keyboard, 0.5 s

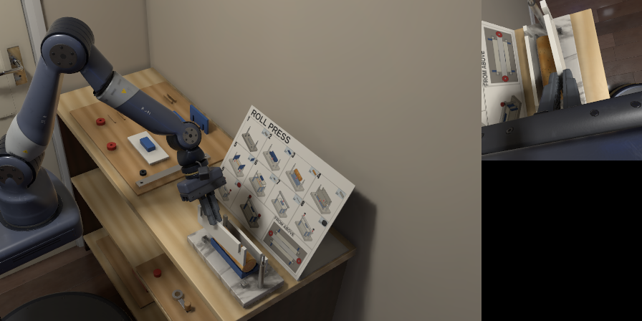R -23 967 941, 37 82 -43, -77 1 -64, 7. Base. Camera 1122, 3 63 77, 100 -4 0

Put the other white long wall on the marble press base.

> d8 f30 s7 e3 x7
